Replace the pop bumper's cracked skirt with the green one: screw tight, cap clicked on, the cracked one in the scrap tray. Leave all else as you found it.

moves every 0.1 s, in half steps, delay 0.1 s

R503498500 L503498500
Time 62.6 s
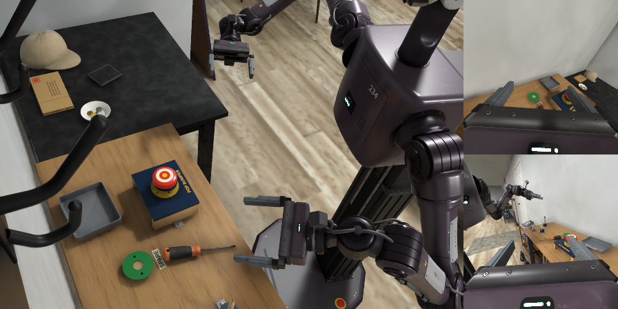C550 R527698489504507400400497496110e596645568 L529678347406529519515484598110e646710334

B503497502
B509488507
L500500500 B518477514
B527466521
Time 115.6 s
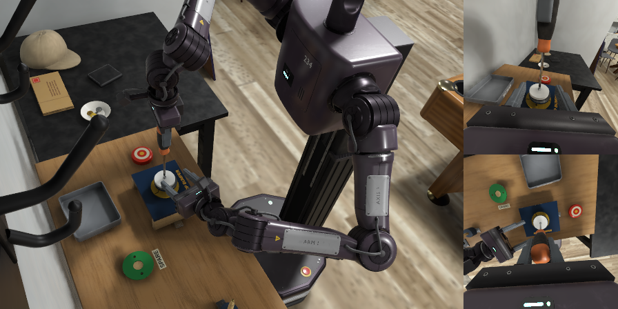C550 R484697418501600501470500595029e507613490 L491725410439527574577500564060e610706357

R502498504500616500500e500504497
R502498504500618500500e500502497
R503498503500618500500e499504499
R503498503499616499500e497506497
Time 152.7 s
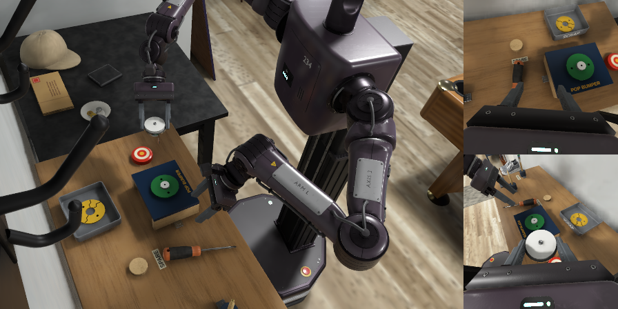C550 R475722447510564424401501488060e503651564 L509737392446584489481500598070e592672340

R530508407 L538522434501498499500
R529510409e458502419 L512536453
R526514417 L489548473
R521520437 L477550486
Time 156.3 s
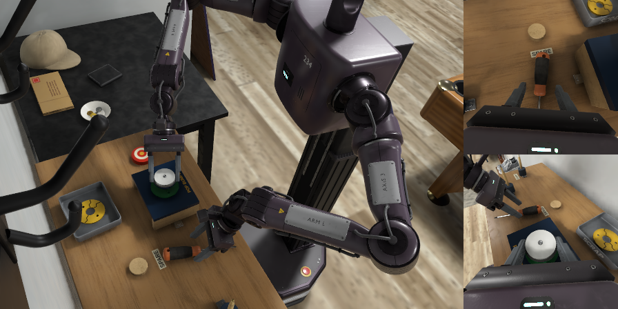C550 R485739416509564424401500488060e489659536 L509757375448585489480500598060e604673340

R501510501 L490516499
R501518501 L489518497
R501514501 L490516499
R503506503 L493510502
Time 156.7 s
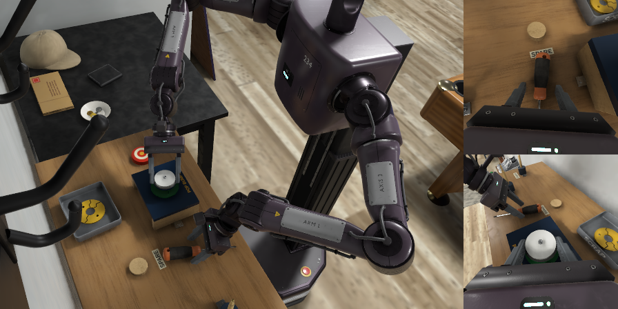C550 R485742416509564424401500488060e489661536 L506760375448585489480500598060e602675340

L499504501
L501500501
R500498503
R500500503500500500528 L501498501500500500460
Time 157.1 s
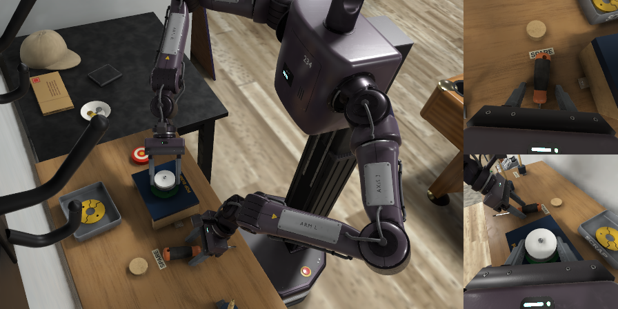C550 R485743416509564424401500488060e489661536 L505762375448585489480500598060e601676340

L500500500500500500460
R501500501 L499500501500500500460
hold
L503498503500500500460
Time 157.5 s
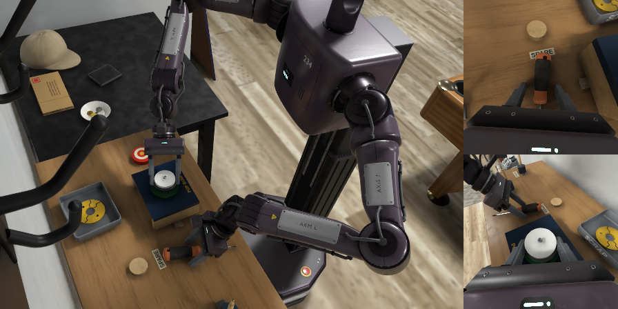C550 R485743416509564424401500488064e489661535 L505762375448585489480500598052e601676340

L503498503500500500462
hold
L501498501
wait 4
R502496504 L501492501
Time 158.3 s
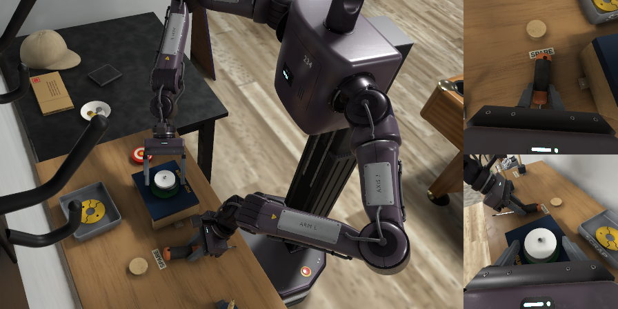C550 R485743416509564424401500488088e489661535 L505762375448585489480500598030e601676340

R502492510 L501484501
R499482521 L500462503
R498472534 L500442503500500503500
R498462545 L499430507502502507500
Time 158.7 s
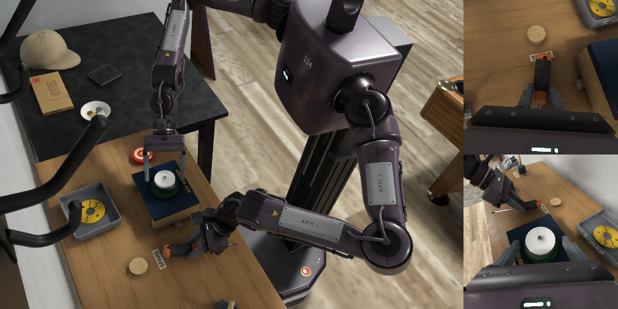C550 R484740419509564424401500488088e489660538 L505757375448585489480500598030e602674340

R496454551501502499476e517466546 L496430513503506508500
R496448548506506497500 L489436520506510517500
R495442540510510496500 L484446526509514525500
R497436530514516494500 L482450527511516529500
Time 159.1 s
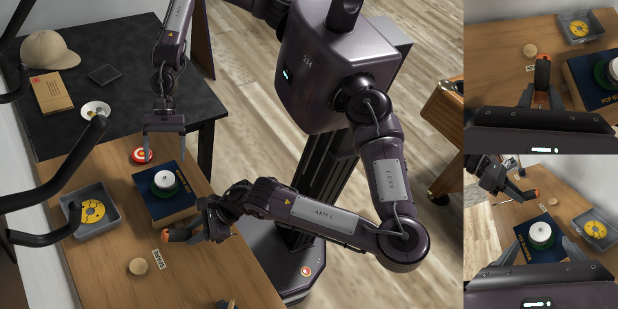C550 R483730429508566425400501491084e493654548 L503743378439579495485495599030e607669339

R498434526518520492500 L482450530511518529500
R498432523521522492500 L482450530509518531500
R498432523521522492500 L482450530509518531500
R498430523521522492500 L484450532511518529500
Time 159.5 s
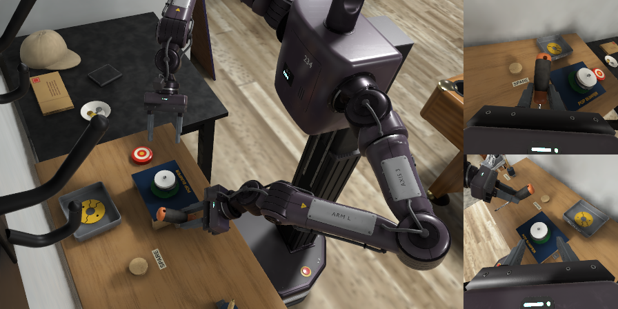C550 R482716435500575434400507507064e496645552 L499732384424564510501486599030e615666340

R496430524521522492500e507446484 L485450530511518529500
R498430523520522491500 L485450530511516529500
R499428524520522491500 L488450530511516529500
R499428524522524491500 L487450531511518529500
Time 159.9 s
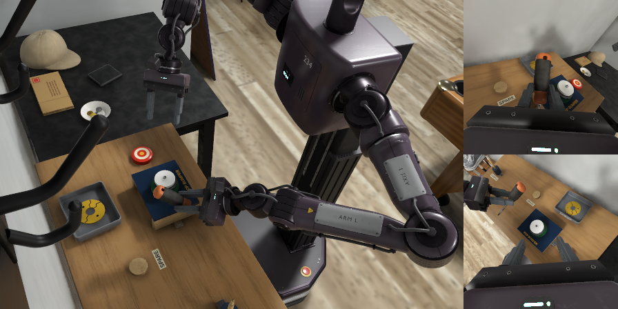C550 R481700440495584447404511525064e498634551 L495721390414544525517480596030e619665340

R498426526522524491500 L487450531511518529500
R499428524522522491500 L488452530511516529500
R499430524521522492500 L488456530511516529500
R502436518521522492500e515444459 L488464533511518529500e472520498
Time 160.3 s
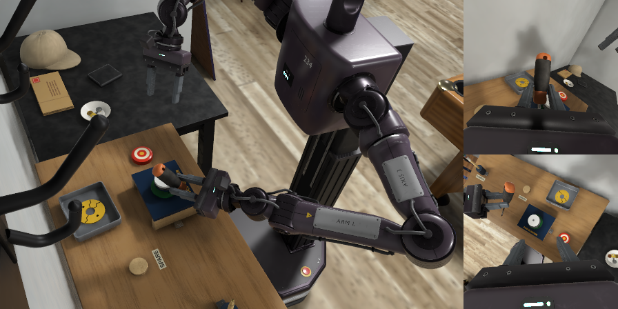C550 R480685445493592463411511544064e500624545 L492711397411522539534478591030e619666340

R503444508520520491500e520440450 L487470534511518529500
R504462487518518492500e520442436 L487476534511516529500
R505482469517518494500e518448423 L487480534511516529500
R509494453514516494500e520452415 L488480533511518532500
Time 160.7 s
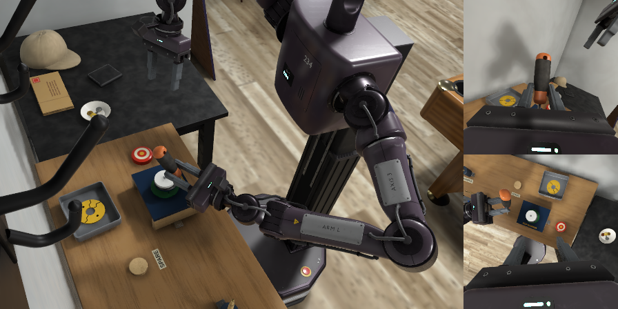C550 R481674444494597477419509558064e504611535 L489705404414498551551481584030e612671340

R510500446513514495500e525460407 L490480534511518532500
R510502446513514495500e520474403 L488480536511516529500
R510502446513516495500e522484402 L490478534509516528500
R510502446514516494500e528488397 L491478536509516528500
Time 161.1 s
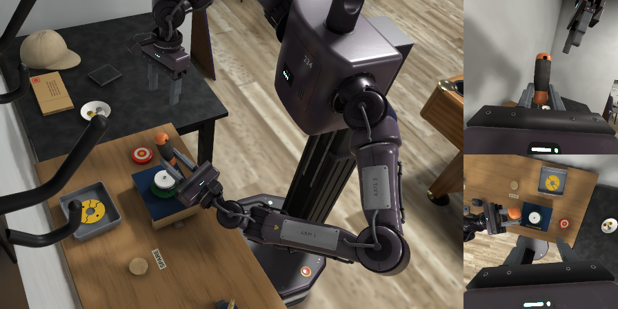C550 R482674432496599488427505568064e509603516 L486701411425475561565488575030e603681342

R510502446514514494500e533496396 L491480536511516529500
R509502453511514497500e534502409 L492482531511516527500
R508502466508512497500e533504427 L494486524508514521500
R505498480504506498500 L496490518503508514500
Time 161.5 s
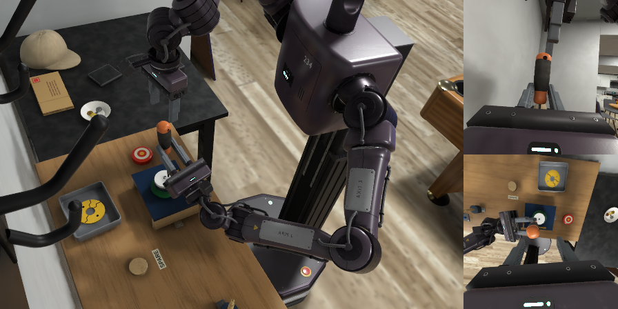C550 R484675420499600498435501576064e516601495 L484697417440456567575497566030e593690347

R504496493501502499500 L499492513502504507500
hold
L502498504
hold
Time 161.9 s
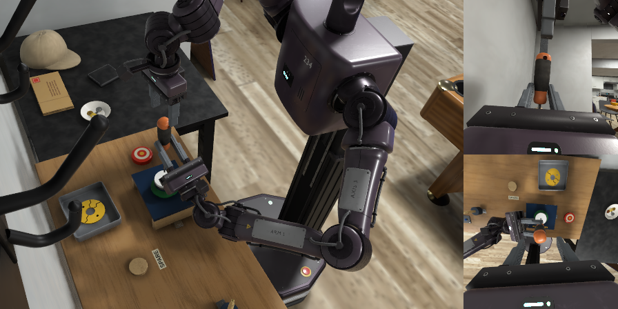C550 R484675418500600500437500578064e519601489 L483696419444452568577500563030e589693349

hold
R503508503500500500488
R503516503
R503532503
R503548503
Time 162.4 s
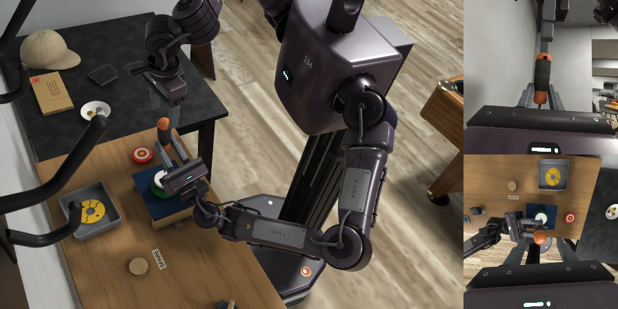C550 R484677418500600500437500578064e518602489 L483696419444452568577500563030e589693349

R503558503
R500556503499500501500
R503540503
R503522503
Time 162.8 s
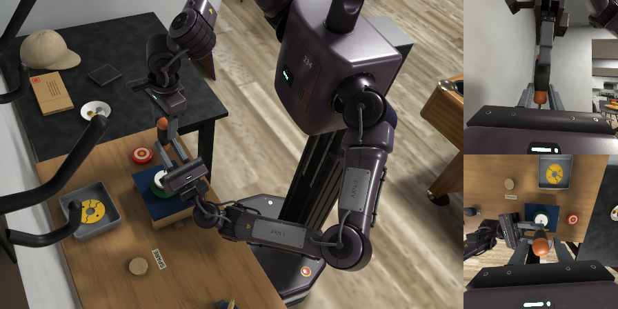C550 R484689418500600500437500578052e513606490 L483696419444452568577500563030e589693349

hold
R502500504
R502498504500500500460
R502500504500500500460
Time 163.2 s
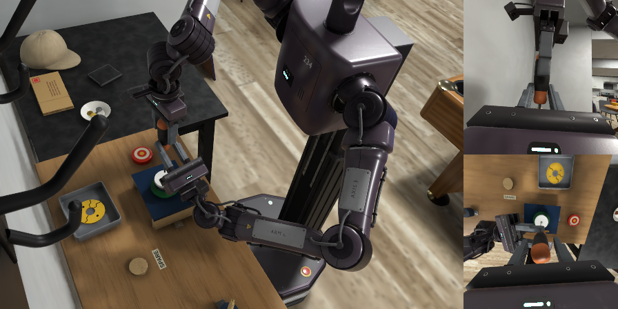C550 R485692418500600500437500577052e511608490 L483696419444452568577500563030e589693349

R502500504500500500460
hold
hold
R502498504500500500460
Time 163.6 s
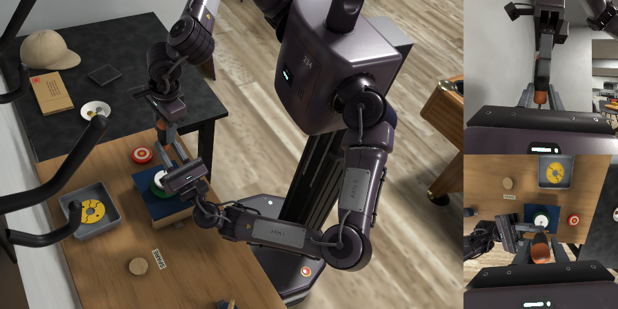C550 R485692418500600500437500577035e511608490 L483696419444452568577500563030e589693349

R502498504500500500471
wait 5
L503498503499500501530
hold
hold
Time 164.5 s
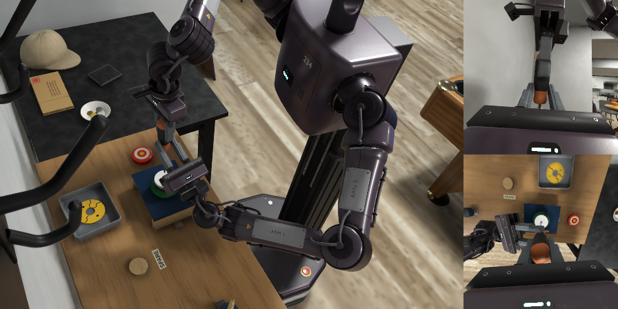C550 R485692418500600500437500577029e511608490 L483696419444452568577500563030e589693349

hold
hold
hold
L501502501
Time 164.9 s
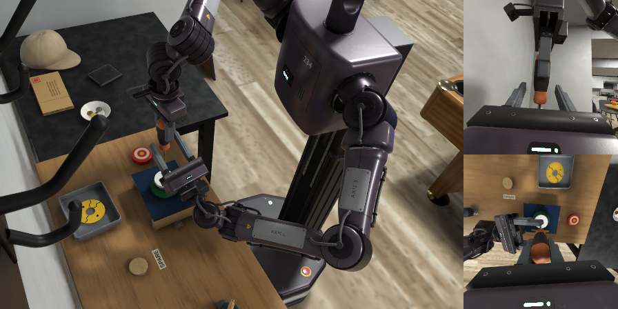C550 R485692418500600500437500577029e511608490 L483696419444452568577500563060e589693349

L504504498499500499500
L511514491494500494500
L521530481488500489500
L522540480481500485500
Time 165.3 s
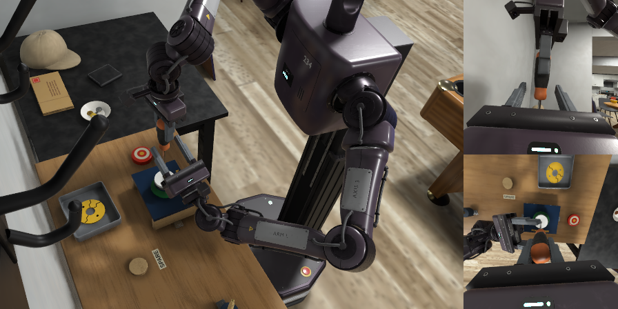C550 R484692418500600500437500577029e511608490 L485699417443456569577500563060e591692348

L517542485474500481500
R503500503500476500500 L511542491471500478500
R500502503500432500500 L508542494473500477500
R502502504499404501500 L507540496473500477500
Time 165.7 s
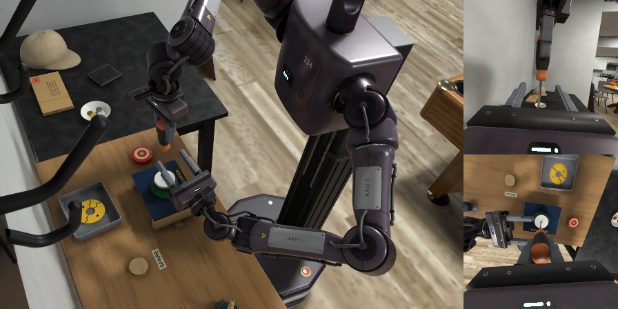C550 R485692417500600500426500568029e512608490 L488709413438479575577500564060e597683343

R502502504499396501500 L507538496471500478500
R502502504500394500500 L508538494471500478500
R502504504500392500500 L510540493471500475500
R502504504500392500500 L510538493473500477500
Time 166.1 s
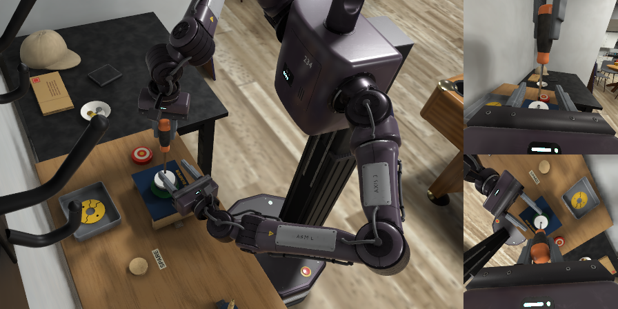C550 R485693418500600500400500495029e516604489 L489718411436506577577500564060e600675340

R502502504500394500500 L508534494474500481500
R502502504500394500500e504500493 L507524496481500485500
R502502504500394500500e491508495 L504512498490500490500
R500504503500394500500e494508494
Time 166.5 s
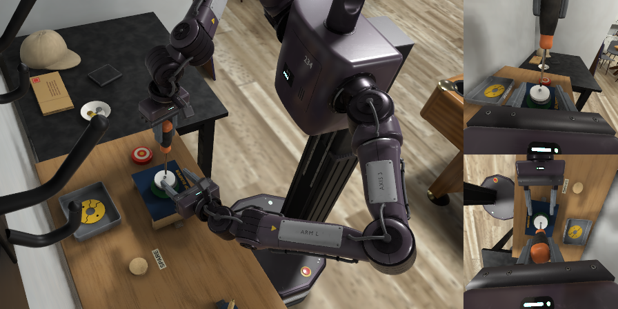C550 R485694418500600500435500424029e520601489 L491724409438526574577500564060e601671339

R500504503500394500500 L502500504
R502502504500392500500
R503502506500392500500
R503502506500418500500
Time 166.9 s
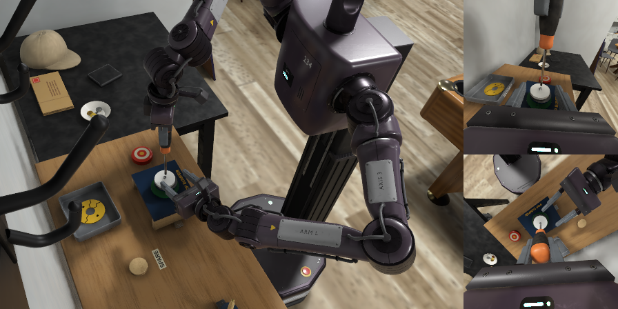C550 R484695418500600500511500401029e522600488 L491725409439527574577500564060e601670339

R502500504499462501500
R500498503
R500498503500500500500
hold
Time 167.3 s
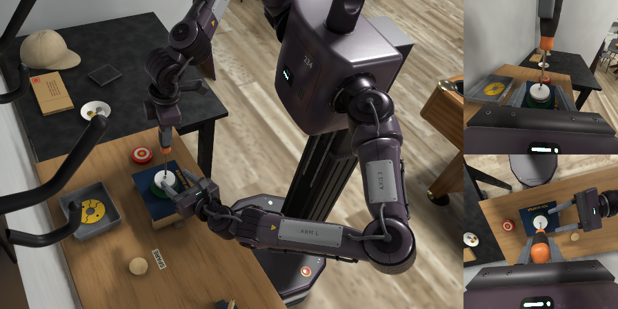C550 R484695418500600500537500407029e524598487 L491725409439527574577500564060e601670339

hold
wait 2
R502502504
R500508503499500501500
R500514503
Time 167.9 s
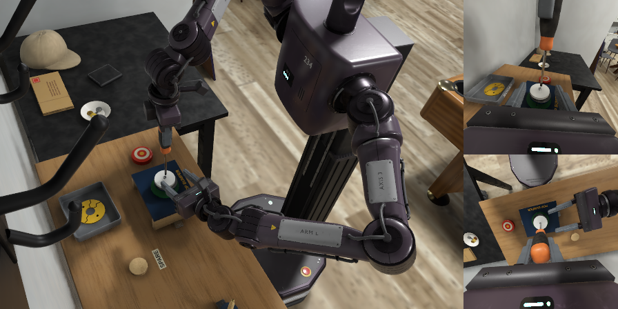C550 R484696418500600500537500407029e524599487 L491725409439527574577500564060e601670339

R502514504499508501500
R502510504500550500500
R503506503499594499500
R502506504499614499500
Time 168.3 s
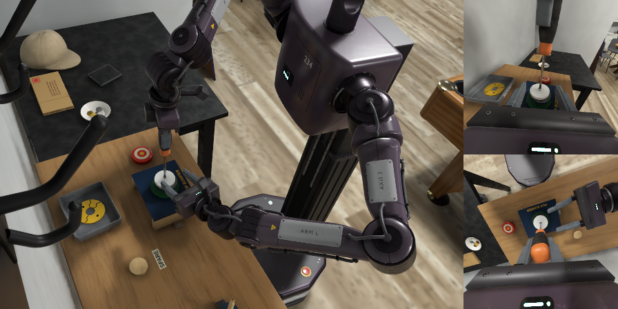C550 R484698418498600500522500403029e523600487 L491724410439527574577500564060e601670339

R500506503499618499500
R500506503499620499500
R502506504497620500500
R502506504497620500500
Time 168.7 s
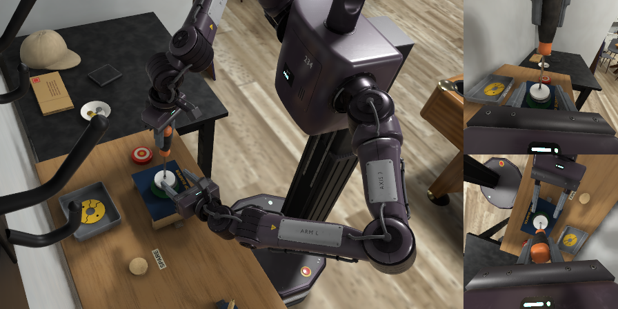C550 R484698418499600501440500420029e517604487 L491725409439527574577500564060e601671339

R502504504497620500500 L500498503
R502504504497620500500
R500504503499620499500
R500504503499620499500
